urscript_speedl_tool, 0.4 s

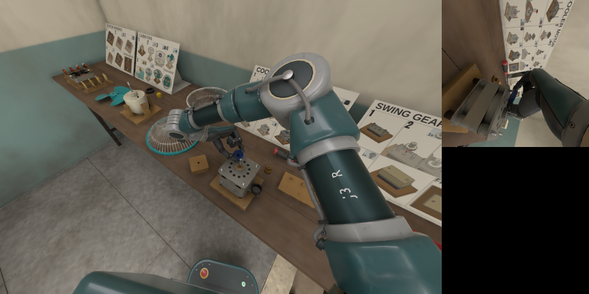R 59 426 331, 64 57 -51, 63 0 78, 18, tips 15 23 124, 15 70 125, 6 43 66, -10 40 59, -21 40 53. Base. Camera 560, 0 76 65, 100 0 0

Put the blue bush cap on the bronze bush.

speedl(in_tool([-0.027, 0.001, -0.029, 0.00, 0.00, 0.00]), a=5)
rq_move(245)
set_thumb([0.000, 0.000, 0.000])
set_index([0.000, 0.000, 0.000])
set_middle([0.000, 0.001, -0.004])
set_ring([0.000, 0.002, -0.002])
set_little([-0.001, 0.003, -0.006])
set_base([0.000, 0.000, 0.000])
